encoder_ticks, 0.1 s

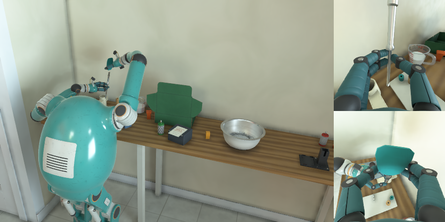R joints 153 31 -136 69 -140 -33 4, 618 157 356, 30 84 -46, 95 -28 12, 47, tips 0 -32 145, 12 30 146, -12 33 146. L joints 41 53 -8 116 -129 36 -90, 619 191 197, 83 -54 -15, -56 -81 -18, 3, tips 0 11 145, 12 -9 146, -12 -9 146. Torso joints 433. Base. Camera -1167 -846 1027, 85 27 -45, 32 -95 3
3794,2399,506,2836,456,1677,2091,47,0,-32,145,12,30,146,-12,33,146,2513,2648,1960,3362,579,2459,1024,3,0,11,145,12,-9,146,-12,-9,146,433,0,0,2048

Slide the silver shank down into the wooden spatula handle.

3790,2403,512,2841,459,1682,2084,32,0,-29,145,12,30,146,-12,28,146,2513,2647,1960,3363,579,2459,1024,0,0,-1,140,12,1,142,-12,-1,143,433,0,0,2048
